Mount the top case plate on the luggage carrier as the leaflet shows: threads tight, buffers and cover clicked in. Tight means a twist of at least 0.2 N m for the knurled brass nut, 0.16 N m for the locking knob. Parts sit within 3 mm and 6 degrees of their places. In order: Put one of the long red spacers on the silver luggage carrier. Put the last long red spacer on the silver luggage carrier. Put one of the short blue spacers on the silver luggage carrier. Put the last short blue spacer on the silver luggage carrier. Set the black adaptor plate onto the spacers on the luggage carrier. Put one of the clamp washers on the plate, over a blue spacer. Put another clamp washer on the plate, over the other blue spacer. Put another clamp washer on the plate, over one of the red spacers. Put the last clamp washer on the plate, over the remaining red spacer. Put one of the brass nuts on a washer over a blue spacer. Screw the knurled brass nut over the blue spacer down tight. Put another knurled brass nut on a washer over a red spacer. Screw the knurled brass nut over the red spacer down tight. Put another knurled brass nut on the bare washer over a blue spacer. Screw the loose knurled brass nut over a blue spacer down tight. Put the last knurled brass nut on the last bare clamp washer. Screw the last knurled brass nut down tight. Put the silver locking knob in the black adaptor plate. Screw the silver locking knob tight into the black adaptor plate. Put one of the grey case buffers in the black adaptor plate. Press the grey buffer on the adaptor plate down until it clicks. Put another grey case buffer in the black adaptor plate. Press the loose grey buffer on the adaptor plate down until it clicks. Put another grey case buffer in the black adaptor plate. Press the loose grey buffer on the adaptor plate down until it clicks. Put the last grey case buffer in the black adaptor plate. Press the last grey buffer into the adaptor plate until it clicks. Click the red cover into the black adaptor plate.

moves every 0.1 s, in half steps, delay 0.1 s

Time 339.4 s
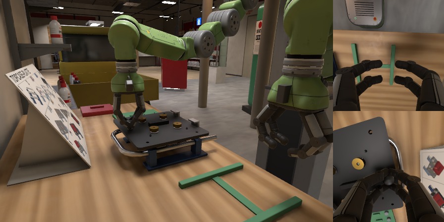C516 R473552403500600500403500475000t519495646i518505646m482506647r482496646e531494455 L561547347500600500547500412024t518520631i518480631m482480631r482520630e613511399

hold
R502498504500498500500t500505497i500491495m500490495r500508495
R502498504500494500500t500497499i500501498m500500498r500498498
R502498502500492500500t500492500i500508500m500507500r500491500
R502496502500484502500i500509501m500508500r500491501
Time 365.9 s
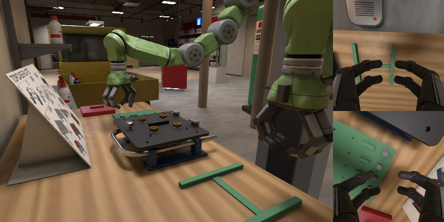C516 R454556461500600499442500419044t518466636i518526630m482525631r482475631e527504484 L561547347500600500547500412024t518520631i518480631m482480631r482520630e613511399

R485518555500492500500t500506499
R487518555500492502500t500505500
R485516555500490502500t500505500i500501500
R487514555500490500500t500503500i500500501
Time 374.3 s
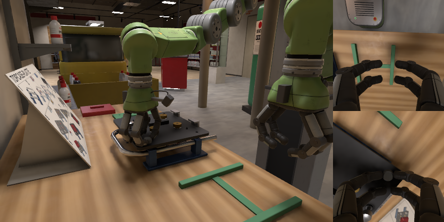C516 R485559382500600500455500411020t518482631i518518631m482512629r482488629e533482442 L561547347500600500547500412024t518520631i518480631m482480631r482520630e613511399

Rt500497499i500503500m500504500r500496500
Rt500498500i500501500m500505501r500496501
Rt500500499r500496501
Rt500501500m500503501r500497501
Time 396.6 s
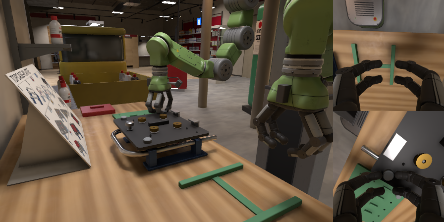C516 R495559449500600500455500411025t518480631i518521631m482516629r482484629e559519487 L561547347500600500547500412024t518520631i518480631m482480631r482520630e613511398

Rt500501500r500497501
Rm500502501
R500494500
R500488500
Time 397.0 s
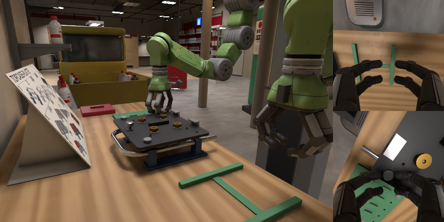C516 R495559449500600500455500411024t518480631i518520631m482519630r482481630e559519487 L561547347500600500547500412024t518520631i518480631m482480631r482520630e613511399

R502484502
R502482502
hold
hold
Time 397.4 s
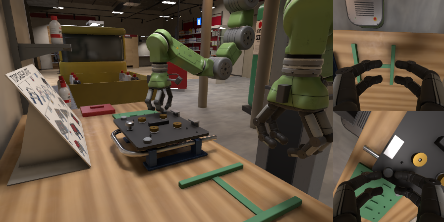C516 R495555449500600500455500411024t518480631i518520631m482520630r482480630e558518487 L561547347500600500547500412024t518520631i518480631m482480631r482520630e613511399

hold
hold
Rt500505500i500495500m500495500r500504501
hold
Rt500505500i500495500m500495500r500505500
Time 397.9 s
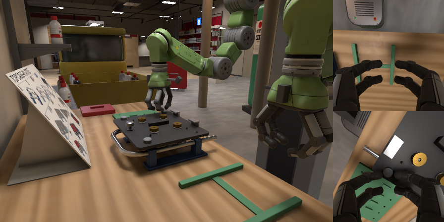C516 R495555449500600500455500411017t518484631i518517631m482517631r482483631e558518486 L561547347500600500547500412024t518520631i518480631m482480631r482520630e613511399

Rt500503500i500495500m500495500r500505500
Rt500503500i500495500m500495500r500505500
Rt500503500i500495500m500495500r500505500
Rt500504500i500495500m500495500r500505500
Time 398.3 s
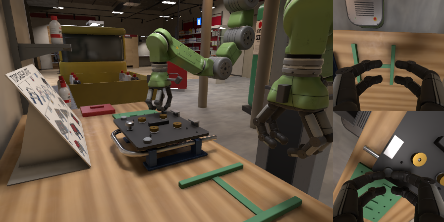C516 R495555449500600500455500411009t518487631i518512631m482512631r482488631e558518486 L561547347500600500547500412024t518520631i518480631m482480631r482520630e613511399

Rt500504500i500495500m500495500r500505500
Rt500504500i500495500m500495500r500505500
Rt500504500i500496500m500496500r500505500
Rt500505500
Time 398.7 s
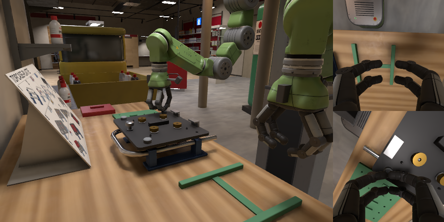C516 R495555449500600500455500411000t518493632i518506632m482507632r482493632e558518486 L561547347500600500547500412024t518520631i518480631m482480631r482520630e613511399

Rt500502499i500496498m500496498r500504498
R502500502t500502498i500495497m500495497r500505497
Rt500502498i500494497m500494497r500505497
R502504502r500505497
R502510500
R502516500
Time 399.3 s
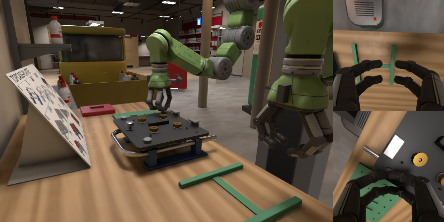C516 R495556449500600500455500411000t518493631i518505631m482506631r482494631e558518487 L561547347500600500547500412024t518520631i518480631m482480631r482520630e613511399

R502520502t500505497i500492496m500492495r500509495
R502524502t500507496i500489494m500488492r500512492
R502526502
R504526504t500507498m500488493
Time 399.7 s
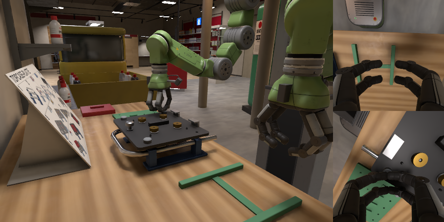C516 R495557449500600499455499411000t518493628i518504628m482505631r482494631e558519486 L562547347500600500547500412024t518520631i518480631m482480631r482520630e612511398

hold
R504524504i500490497
Rr500512493
hold
R502510504t500505500i500493498m500491495r500509494
R495486506t500497502i500503501m500501498r500499497
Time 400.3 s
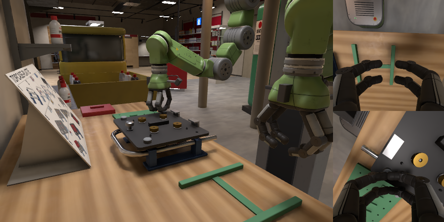C516 R495557449500600499455499411000t518493627i518504627m482505630r482494631e557519486 L562547347500600500547500412024t518520631i518480631m482480631r482520630e612511398

R469474509t500488503i500514503m500513500r500488500
R428476515t500485502i500517501m500517500r500484500
R404494521
R397512522
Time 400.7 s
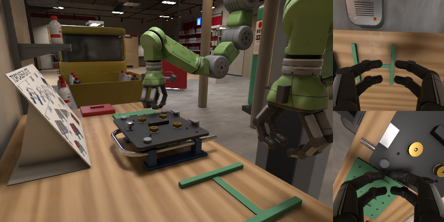C516 R487554450501600500455500411015t518483631i518514630m482514630r482486630e552516485 L561547347500600500547500412024t518520631i518480631m482480631r482520630e612511398

R405532521t500499499
R422556516
R444566513
R467564509
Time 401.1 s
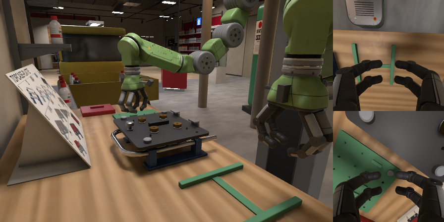C516 R466563455502600500455501411027t518478630i518522630m482522630r482478631e536511483 L561547347500600500547500412024t518520631i518480631m482480631r482520630e613511399

R485546505
R498522502
hold
hold
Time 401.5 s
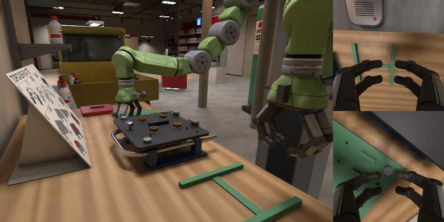C516 R463570455501600500455500411027t518478630i518522630m482522630r482478631e535511483 L561547347500600500547500412024t518520631i518480631m482480631r482520630e613511399

hold
R500512500
R500524502
R502528502
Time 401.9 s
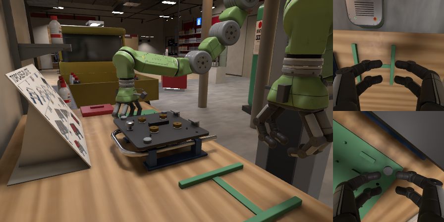C516 R463572455500600500455500411027t518478630i518522630m482522630r482478631e535512483 L561547347500600500547500412024t518520631i518480631m482480631r482520630e613511399

R504522502
R504512502
hold
R502500500
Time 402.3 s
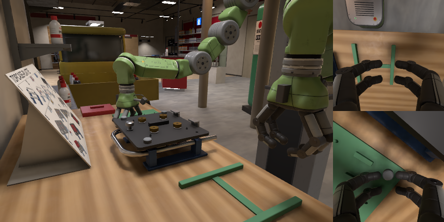C516 R463576455500600500455500411027t518478630i518522630m482522630r482478630e535512483 L561547347500600500547500412024t518520631i518480631m482480631r482520630e613511399

hold
Rt500504500i500498500m500498500r500502500
Rt500506500i500492500m500492500r500508500
Ri500490500m500489500r500511500
Ri500496500m500495500r500504500
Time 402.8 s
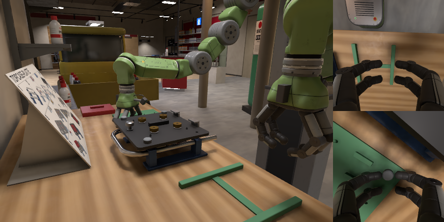C516 R463576455500600500455500411020t518482630i518518630m482518631r482482630e535512483 L561547347500600500547500412024t518520631i518480631m482480631r482520630e613511399

Rt500498500i500502500m500500499r500505500
Rt500500499i500497498m500497498r500501499
Rt500502498i500493497m500493497r500504498
Rt500505497i500490496m500490495r500506496
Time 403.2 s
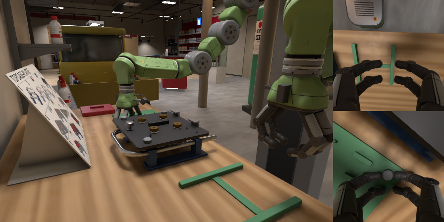C516 R463576455500600500455500411020t518481630i518517630m482518631r482487630e535512483 L561547347500600500547500412024t518520631i518480631m482480631r482520630e613511399

R504496502
R504476504500496500500i500493497
R504452504500488500500m500491496r500501500
R504424500500470502500m500497499
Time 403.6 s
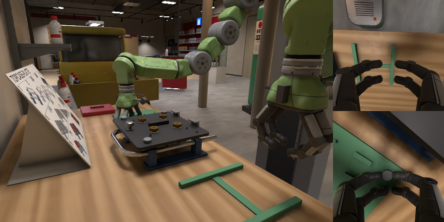C516 R463575455501600500456500410017t518482630i518515630m482511628r482493627e535512483 L561547347500600500547500412024t518520631i518480631m482480631r482520630e613511399

R511408493500454500500t500504498
R524408476500444500500
R540418458502440498500
R562444440502438498500
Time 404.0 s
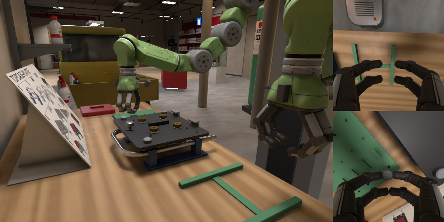C516 R465558454499600499484499401017t518482630i518515630m482508627r482493627e536510482 L561547347500600500547500412024t518520631i518480631m482480631r482520630e613511399

R576466427500436498500
R584486420500434498500
R586494418500434498500
R586500418500434500500
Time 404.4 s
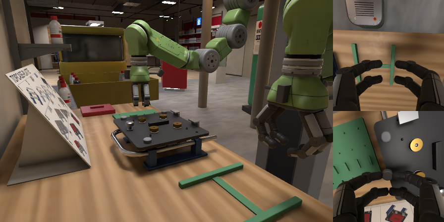C516 R479549439499600500529500404017t518482630i518515630m482508627r482493627e543510477 L561547347500600500547500412024t518520631i518480631m482480631r482520630e613511399

R586500418500434500500
R586500420500436498500
R586500420500436498500
R584500420500436498500i500494498m500501501r500499501
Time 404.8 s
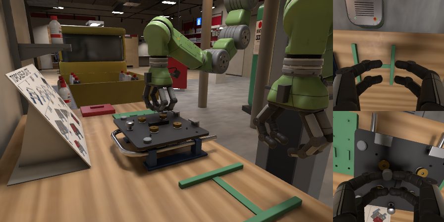C516 R497550421499600500570501428017t518482630i518515630m482508627r482493627e551510472 L561547347500600500547500412024t518520631i518480631m482480631r482520630e613511399

R584504422498436500500t500503499i500495498m500502501r500498501
R582512424498438500500i500494497m500501500r500499500
R575520431498442500500t500504498i500493496m500499499r500501499
R562526444498454498500
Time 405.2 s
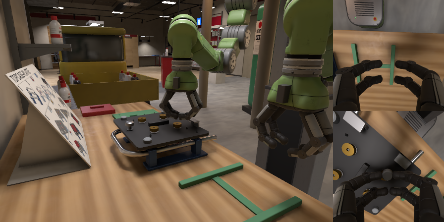C516 R514551404499600500595501467018t518482630i518515630m482509627r482491628e557509465 L561547347500600500547500412024t518520631i518480631m482480631r482520630e613511399

R544526460498470498500t500508497i500490496m500496499r500504499
R524516480498486500500i500490497
Rm500497500
R502500502t500506498i500490496m500499500r500501500
